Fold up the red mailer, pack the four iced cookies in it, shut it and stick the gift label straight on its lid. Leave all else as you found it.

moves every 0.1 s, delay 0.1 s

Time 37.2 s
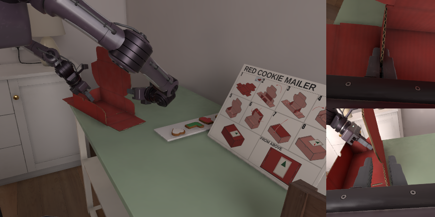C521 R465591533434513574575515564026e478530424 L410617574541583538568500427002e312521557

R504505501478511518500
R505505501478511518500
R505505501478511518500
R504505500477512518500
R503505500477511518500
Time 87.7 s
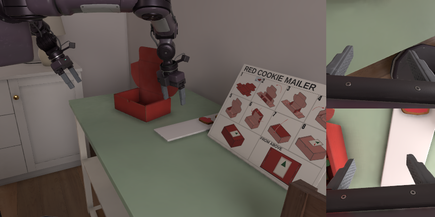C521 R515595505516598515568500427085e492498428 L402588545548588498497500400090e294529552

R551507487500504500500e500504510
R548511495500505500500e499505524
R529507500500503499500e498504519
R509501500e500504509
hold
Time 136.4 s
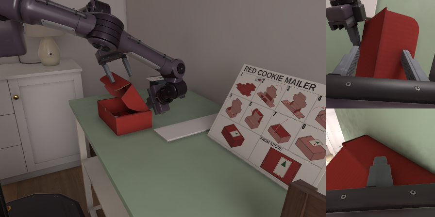C521 R480607519443558558530581450000e457521452 L460571508539587471420517442070e388521585

L498525500
L501519502
L502515504
L503513504501499498500
L501513503502498496500
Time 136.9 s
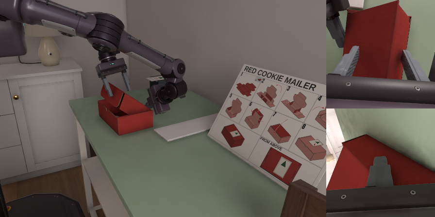C521 R480607520443558558530581450000e457521452 L458586506532590472418512444070e388525582

L499512502503498496500e495511500
L497511501503498496500
L497510500503498495500
R497499500 L497510500502498496500
L496508500501498497500
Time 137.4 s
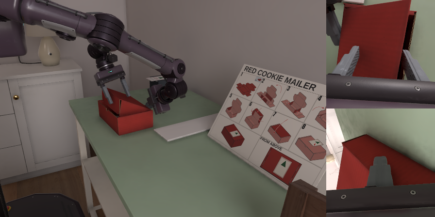C521 R480607520443558559530581450000e457521452 L457593506538589477420519443070e386530582

L497505500501499498500
hold
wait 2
L499499500500500500500
hold
hold
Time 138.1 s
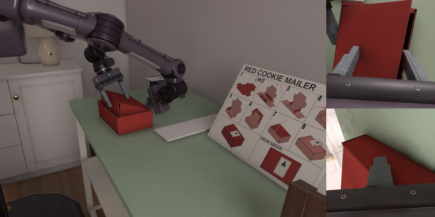C521 R480607520443558558530581450000e457521452 L456595505541589479422523442071e385531582

hold
hold
hold
hold
hold
L499499500500500500529
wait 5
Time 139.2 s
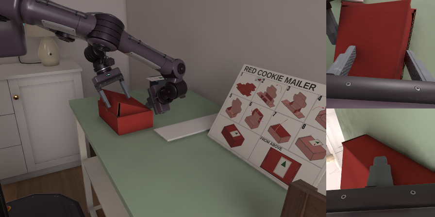C521 R480607520443558558530581450000e457521452 L456595505541589479422522442089e385531582

R500496497
R512486488500501499500 L498499500
R522477478500503498500 L496500499499500501500
R521474471500506495500 L491501492497502505500
R515473467501508492500 L487503487495504508500
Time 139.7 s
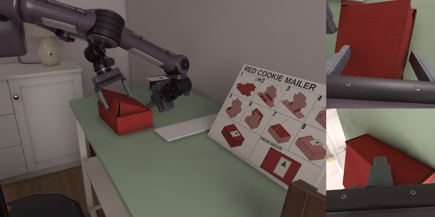C521 R486601514445558560530581449000e458517450 L455595505540589478421521442100e385531582

R513470464501510491500 L489506489
R513470464501510491500 L493510495499501502500
R513470466501510490500 L495511499
R512473471501510491500 L497511501
R507484483500506495500 L498510501
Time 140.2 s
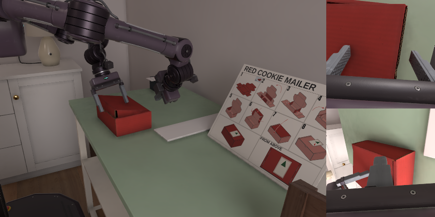C521 R495586495468565569534576444000e452510416 L452599501533590473418513444100e385533580

R501495495 L498509502
hold
hold
hold
hold
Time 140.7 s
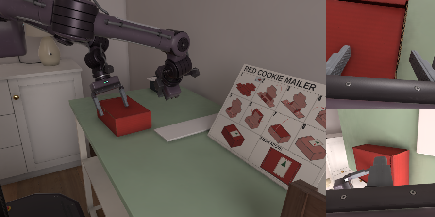C521 R497582491474567570534574442000e449509410 L451602501533590473418513444100e384535580

hold
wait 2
R499500501
hold
hold
R497499500500498499526 L499496501500500500460
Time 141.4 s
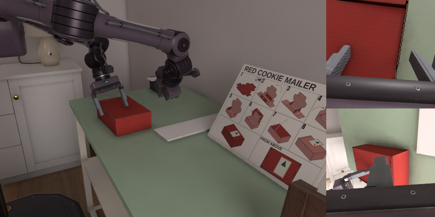C521 R497582491474566570534574442000e449509410 L451602501533591473418513444100e384535580

R492498499501490492500 L500480505
R488497499502481484500e502490502 L501465514501500499460
R486496499501477481500 L503471532504500497500
R485496498501476480500 L506485548506501496460
R485497498501476481500 L509492556506501495460
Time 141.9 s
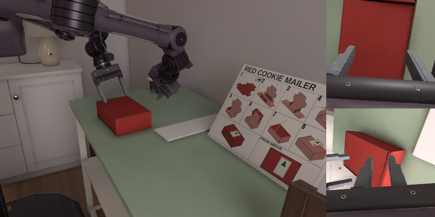C521 R492582490471572563565563458026e449505410 L453591511535591477418518445077e384530585

R486498498501477481500 L509493557506500495462
R487498498501477481500 L508494557507500495500
R487497498501476481500 L508493556507500495500e484486522
R486497498501476481500 L509493556507500495500
R487497498501477481500 L508493556507501496500
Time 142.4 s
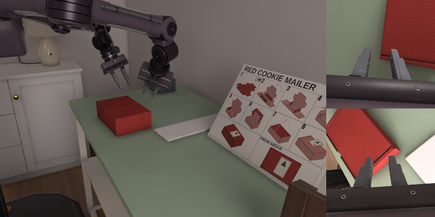C521 R486581489472581552593536493026e448501407 L458588540543589486420530448032e374524600

R488496498501477481500 L508493557506501496500
R487497498501476482500 L508493557506500495500
R487497499501476482500e498493495 L508493556507500495500
R489497499501478482500 L508493557507500495500
R493497500501487489500 L508493556507500495500
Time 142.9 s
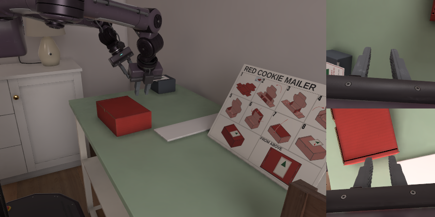C521 R479579488483589543591498541026e445498403 L465584574551586498423545455032e363518609

R496499500501496497500 L508492556507500495500e488490508
L509492556507500495500e490489507
L509493557506500495500
L508493557506500495500
L506492552506500495500
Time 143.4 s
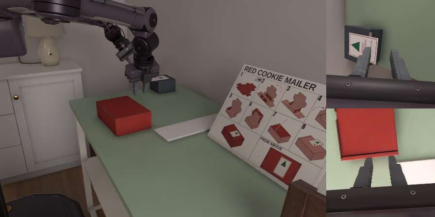C521 R478579488485589542587492548026e443498401 L470581606559581508428557461032e356514614

L503494532504500497500
L500497510
L499499499501500499500
hold
hold
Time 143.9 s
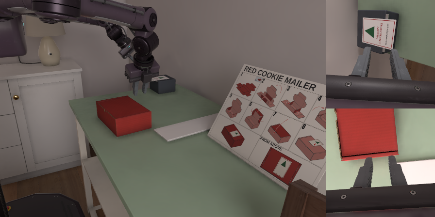C521 R478579488485589542587492548026e443498401 L472579617562578512430562464032e354513615

hold
hold
R499499500 L500499499
hold
L499500499
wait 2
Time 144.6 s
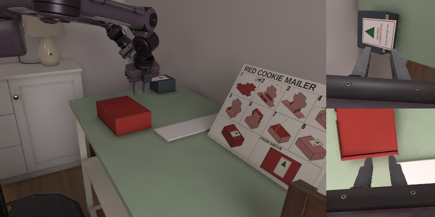C521 R478579488485589542587492548026e443498401 L472579617562578512430562464032e354513615

L499499500
L498505501500503495500
L496516504500508485500
L493524507501512478500
L491525508501513475500
